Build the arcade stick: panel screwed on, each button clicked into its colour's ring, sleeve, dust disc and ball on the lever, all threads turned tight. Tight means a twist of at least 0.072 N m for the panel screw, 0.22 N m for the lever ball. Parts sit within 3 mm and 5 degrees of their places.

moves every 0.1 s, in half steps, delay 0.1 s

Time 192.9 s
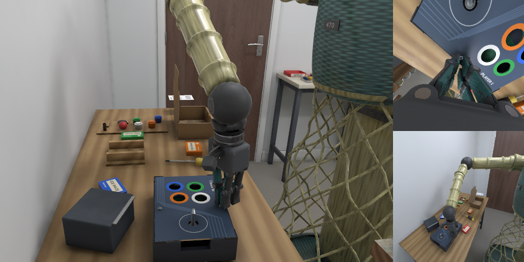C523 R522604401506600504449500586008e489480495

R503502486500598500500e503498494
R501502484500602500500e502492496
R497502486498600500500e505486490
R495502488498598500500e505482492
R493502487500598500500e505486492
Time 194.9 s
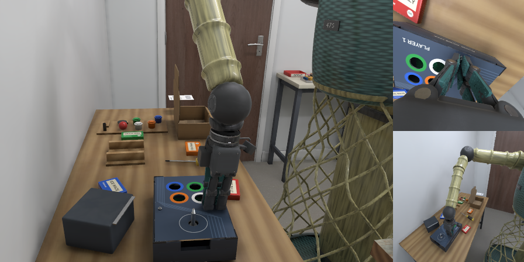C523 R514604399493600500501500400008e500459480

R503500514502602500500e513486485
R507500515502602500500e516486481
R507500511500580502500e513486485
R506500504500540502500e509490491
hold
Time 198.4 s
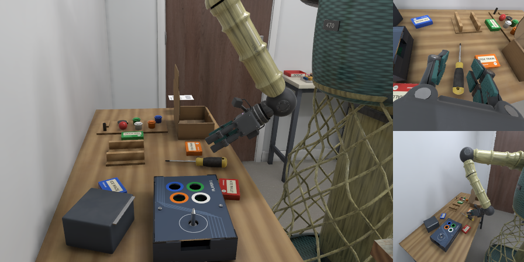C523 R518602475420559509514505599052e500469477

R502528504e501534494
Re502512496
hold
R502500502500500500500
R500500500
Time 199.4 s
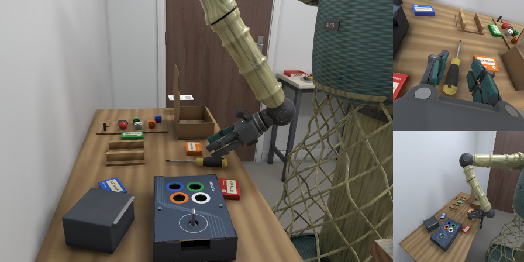C523 R517608476418557508510500600052e500474476

R490540495e494534503
R496536498
R500530500
R502522500
R502512500
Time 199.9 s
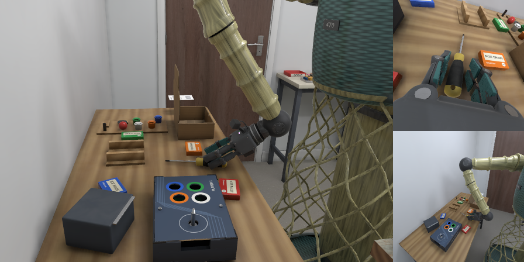C523 R516617475418557508510500600045e500482475

R500504500
R500504500500498498490
R500504500500498498490
R500504500500500500490
R498504500500500500466
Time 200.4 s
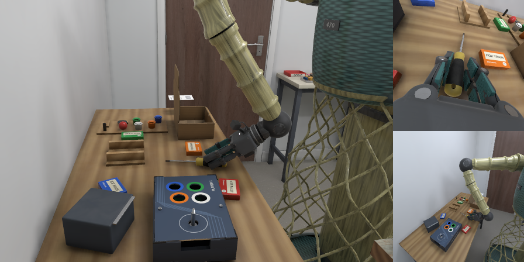C523 R516617475418557507509500600034e500482475

hold
hold
hold
hold
R498482498500500498500
R497460494496502496500e490454517
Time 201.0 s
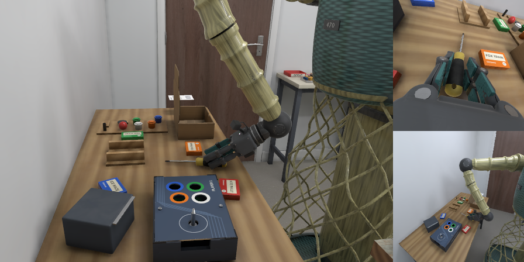C523 R516616475418557507509500600032e500480475

R491438483489506491500e478428542
R488428475479512484500e470408566
R481420460470516477500e464394593
R478416452464518473500e462392617
R476414448460520473500e465400629
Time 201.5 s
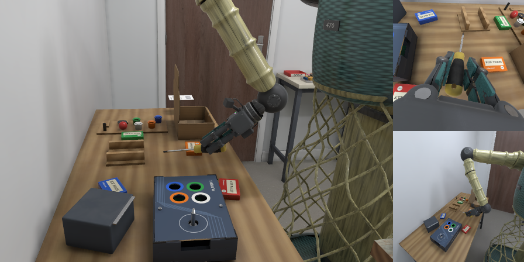C523 R512597467430571503522518596032e492456495

R476414448458520470500e474416634
R474414448458520470500e478430641
R475416446460520471500e482446639
R473418441460520471500
R471422437461522469500
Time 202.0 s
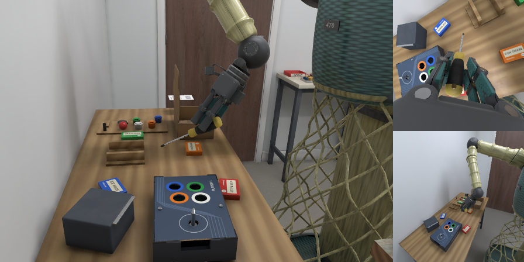C523 R506574452451586485548540578032e486439530

R468434429463524465500
R465448421465526461500
R459464412469526459500e488528547
R456478408474526458500e484544527
R456492404476526458500e481554506
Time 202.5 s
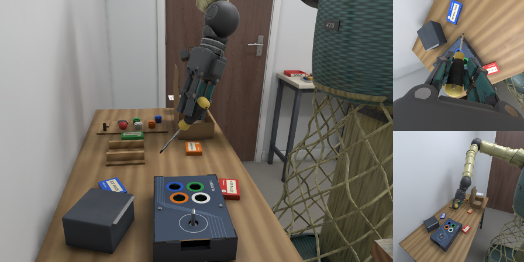C523 R497562431478592469578536551032e484441545

R456498404478526458500e481562492
R456500404480526456500e479576488
R456502406479526458500e481582484
R461506414481524462500e483586483
R468510429485520467500e486584481
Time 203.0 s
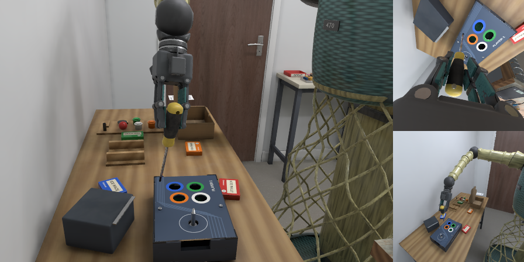C523 R485562406505589455596508527032e479461542

R478520452490514479500e491564487
R490530475493508489500e495546488
R499524492
hold
R502502500
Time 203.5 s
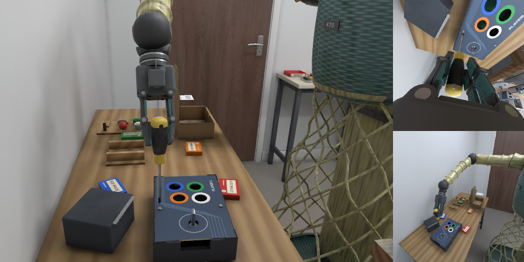C523 R482566399511586450598499520032e478471539

hold
hold
hold
R500506498
R500512496
R500514498
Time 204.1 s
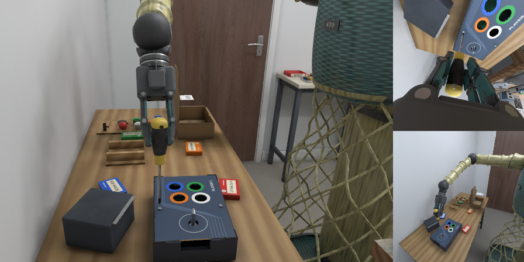C523 R482567399511586450598499520032e478472538

R498510500
R500508500
R502506500500504500500
R502506500500516500500
R504506500500530500500e508454483
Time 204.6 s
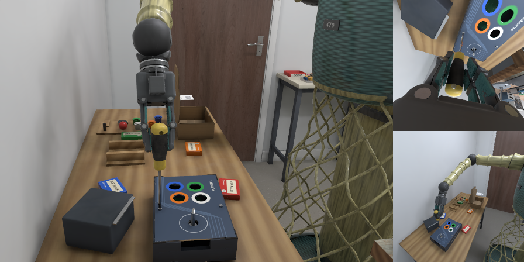C523 R482569399510585449599499517032e478470538

R506504501502538500500e510442473
R506504501502540500500
R506504499504538498500e511458467
R506504501502538498500
R506504501502538498500e504496480
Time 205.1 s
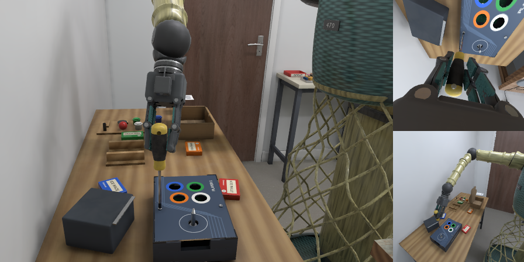C523 R484569398492585448599499483032e481458531

R506504499502538498500
R506504499502540498500
R506504499502540498500
R504504496502538498500
R504504496500538498500e500518480
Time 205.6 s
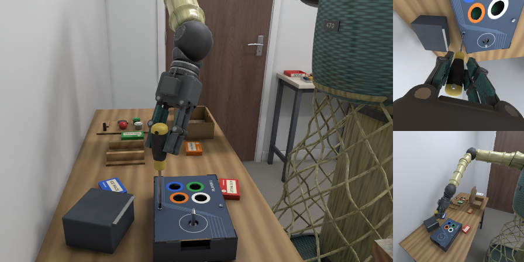C523 R485569398474585455586499449032e481460526

R504504496500538498500
R504504496500536498500
R502504498500522498500
R502504500500508498500
hold
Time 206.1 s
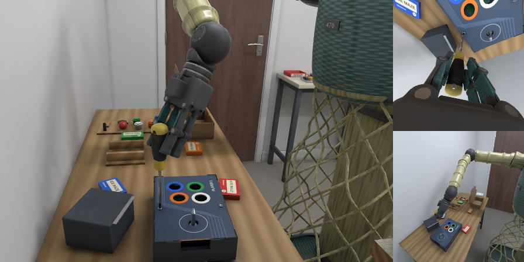C523 R486569397462585464569499427032e482462521

hold
R502504496500516498500
R504504494502532498500
R505504492502538498500e507512462
R504502494500538498500e507514466
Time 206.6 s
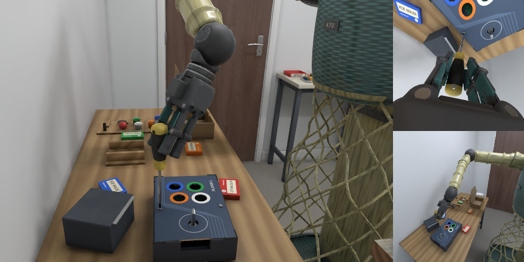C523 R487570397457585470556500417032e483463515

R504502496498538498500
R503502494498538498500
R503500492500538498500e509516463
R505500492498538500500e509518465
R503500494498538500500e509518469
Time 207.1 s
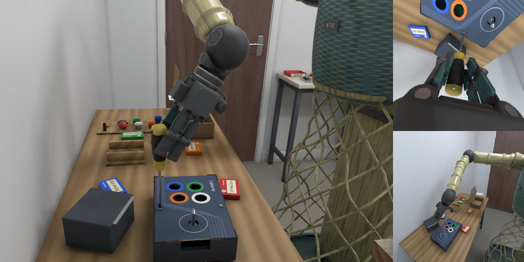C523 R487570395450586488524500403032e486466505

R503500494496538498500
R501500494496538498500
R501500494498538500500
R501500492498540500500e511518471
R501500492498540500500e511522471
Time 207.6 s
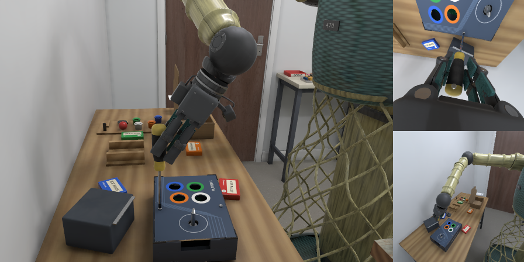C523 R487570394448585505489500401032e489470495

R501500494496540500500e510520473
R501500494496536500500
R500500496496524500500
hold
hold
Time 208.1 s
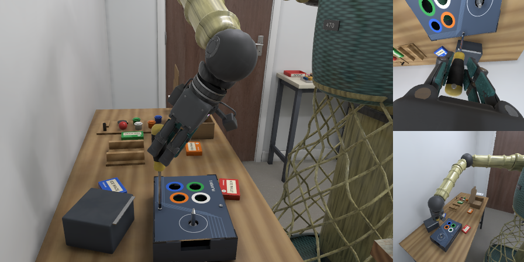C523 R487570393452585520462500408032e492473490

R500488500496496500500
R500478500498486500500
R502474504498468500500e487476531
R501484508500450498500e480478550
R499492512500430498500e476470564
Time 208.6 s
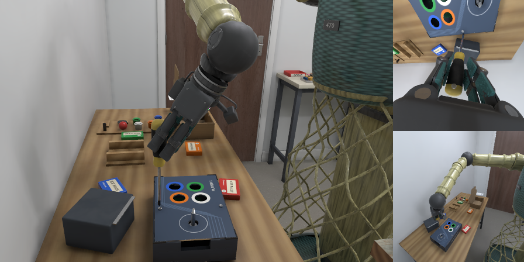C523 R487566393449586510478498403032e489469496

R499496514500416500500e473470580
R499500514500408500500e472476592
R497500516502408500500e474482596
R493498513502408498500e478482594
R491500511500410498500e482484589
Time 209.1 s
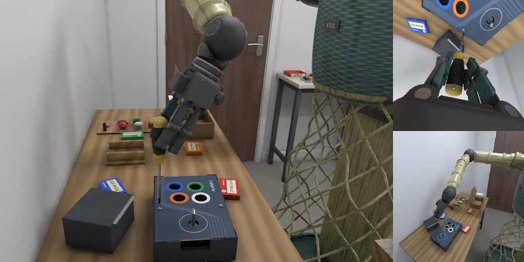C523 R487565397457586472554499416032e482462519

R491500507500420498500e493472564
R492500505500432500500e501462540
R492500503500438500500e502470528
R492500503500444500500e500484522
R492500503500452498500e501488512
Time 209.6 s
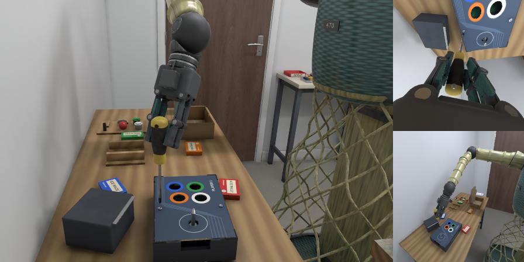C523 R485566398484586451595499468032e481455530

R492500501500456498500e499498512
R492498499500456500500
R494502499500454500500
R494502501500454500500
R494502501498468500500
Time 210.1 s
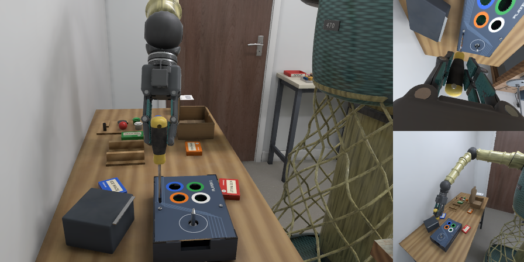C523 R483566398506586449600498509032e479464536

R500500500498486500500
hold
hold
hold
hold
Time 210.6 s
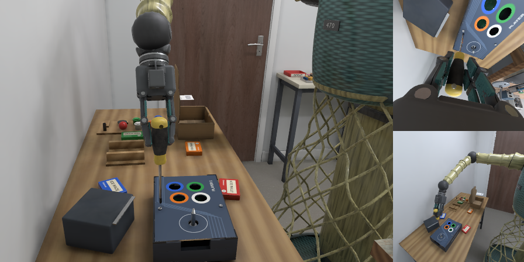C523 R482566399512586450598498520032e478467537

hold
R500506500
R500512498500500502500e498514496
R498514498e498514496
R498512500
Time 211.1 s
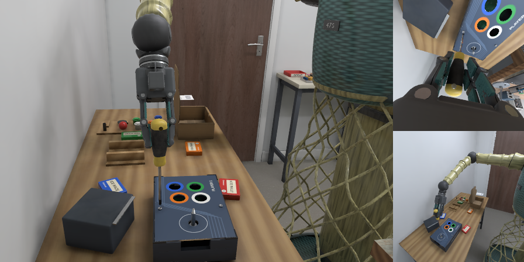C523 R482568398511586450598499520032e478469537

R500508500
R502506500500502500500
R502504500500516500500
R504506500500532500500
R506504501502538502500e518424457
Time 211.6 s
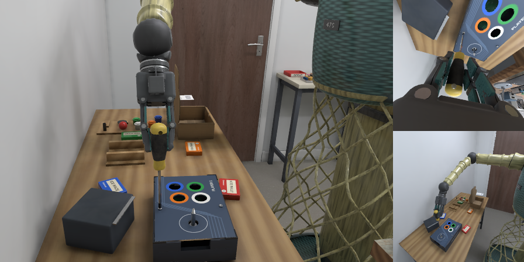C523 R482569399508585448599498511032e479463535

R508504501504538502500
R506504499504538500500e518448457
R506504501502538498500
R504504500502540498500
R506504501502540498500
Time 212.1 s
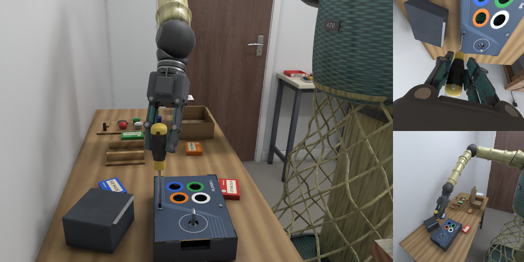C523 R484570398488585449597499476032e483452526

R506502499502538498500
R506502497502538498500
R506502497502540498500
R506502497500540498500e500520478
R506502497500540498500
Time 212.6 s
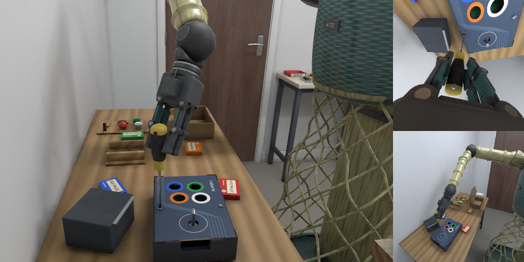C523 R485570398471585457583500444032e483455521

R504502496500540498500
R502502498500526498500
hold
R500502500
hold
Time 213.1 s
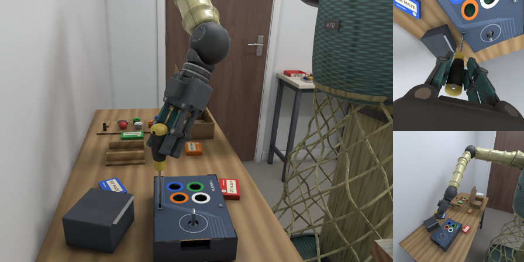C523 R486570397463585463570499428032e484456517

R502500498
R502492500500498498500
R500480500500494498500
R500464500500494498500
R502454502500496500500e502472518
